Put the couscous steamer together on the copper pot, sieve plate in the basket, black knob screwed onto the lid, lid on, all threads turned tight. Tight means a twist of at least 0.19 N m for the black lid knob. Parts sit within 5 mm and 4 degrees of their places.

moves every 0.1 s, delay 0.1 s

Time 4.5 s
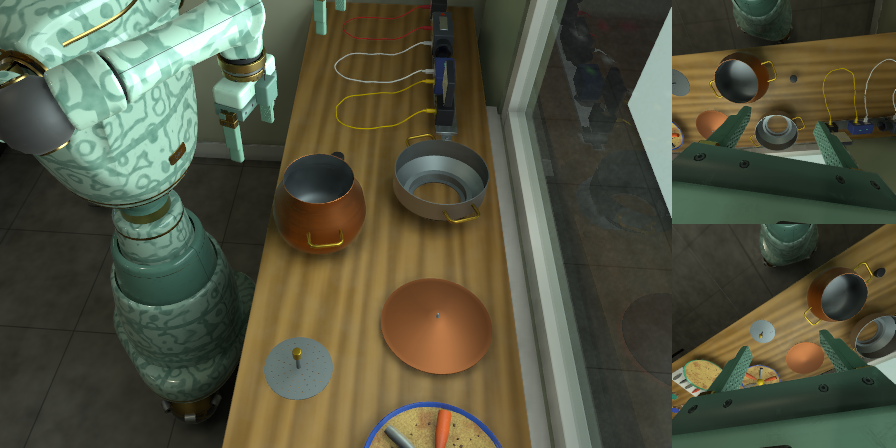C548 R466660438499600500538500592079e411610392 L497658526499600500539500592073e474612594

R506530482500502500500 L516531491500511500476
R507537479500503500500 L519538489500515500500
R507541477500505500500 L520542489500518499500
R506542476500506499500 L521543489499520499500
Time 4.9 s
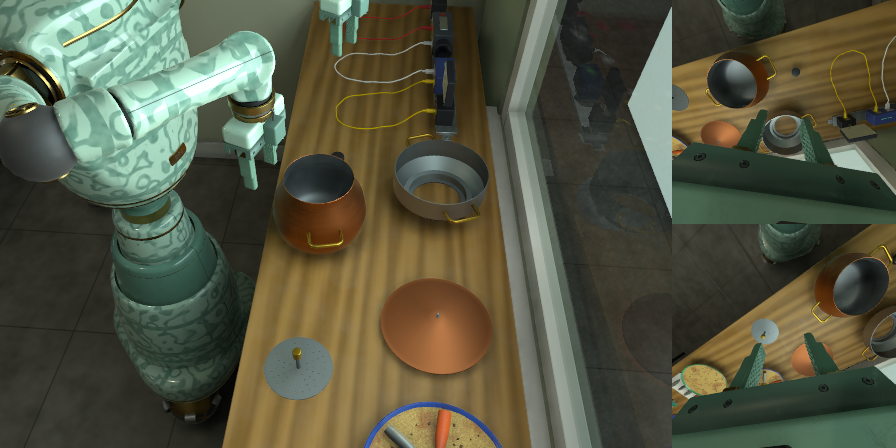C548 R469674430498600500542500591055e411617388 L505673522498600501556500583046e480619590

R506542476500505499500 L522544488499522500500
R507541476499505499500 L521543488500523500500
R508541476499506499500 L521543488500524499500
R507543476500507500500 L522544488499525499500
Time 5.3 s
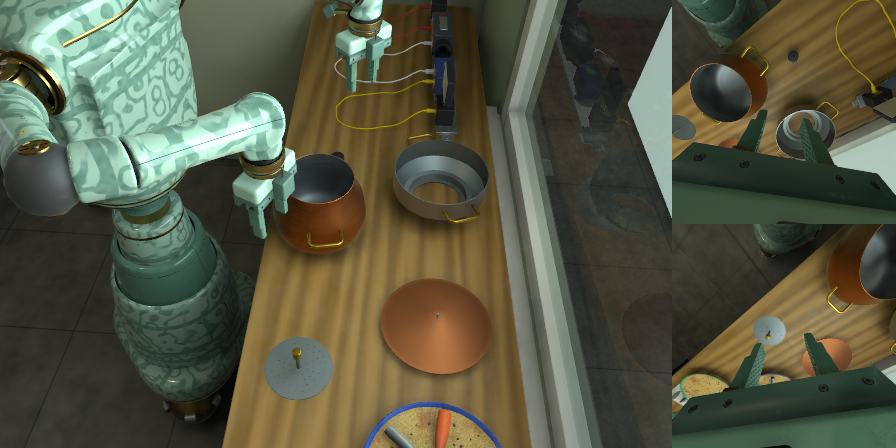C548 R472693419499600500550500587055e411627383 L514692517498600501580501560046e486632584

R507542476500506500500 L522544488499525499500
R507541476500506499500 L521543489500524499500
R506541476500506499500 L521543489500522499500
R506542476499506499500 L521544488499521499500
